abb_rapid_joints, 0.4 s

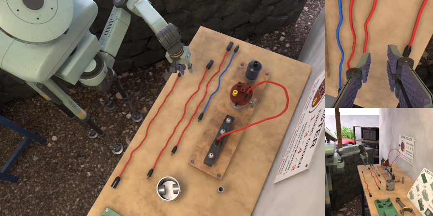R joints -99 104 60 124 73 98 49, 557 216 121, 21 12 -97, -96 -18 -23, 26. Torso joints 586. Camera 860 -307 1145, -28 28 -92, 87 48 -11
MoveAbsJ [-99.3,104.0,60.3,124.1,73.2,98.4,48.5], vmax, fine, tool0;
g_MoveTo 25.5;
Set_torso [586.1];

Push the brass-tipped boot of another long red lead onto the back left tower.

MoveAbsJ [-98.1,108.3,70.5,128.6,74.0,104.1,56.7], vmax, fine, tool0;
Set_torso [587.2];
